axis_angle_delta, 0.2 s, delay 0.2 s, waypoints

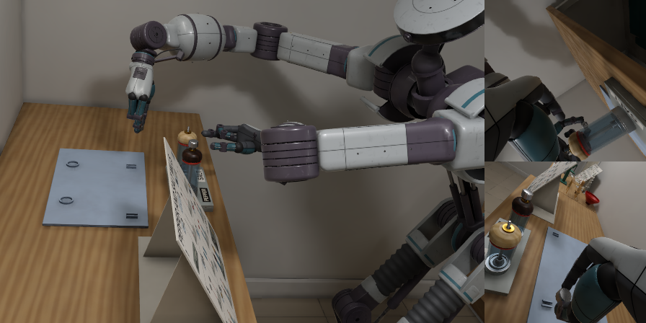R 759 -392 137, 1 -1 -100, 42 91 0, 9, tips 22 39 153, 23 80 155, 9 56 79. L 569 -289 132, 100 1 0, -1 100 1, 43, tips 22 -14 153, 22 -101 155, 8 -54 93. Base. Camera 1065 1231 809, -33 -85 -42, -94 30 13

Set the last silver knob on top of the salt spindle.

right position: -6.0 5.8 3.8; rotation: 0.00 0.03 1.00 17.9; gripper: 0.0; thumb: 0.1 0.8 -0.2; index: 0.1 -0.7 -0.2; middle: 0.0 0.0 0.0
left position: 0.0 0.0 0.1; gripper: 4.4; thumb: 0.0 0.0 0.0; index: 0.0 0.1 0.0; middle: 0.0 0.0 -0.1
base: 0.1 0.0 0.0
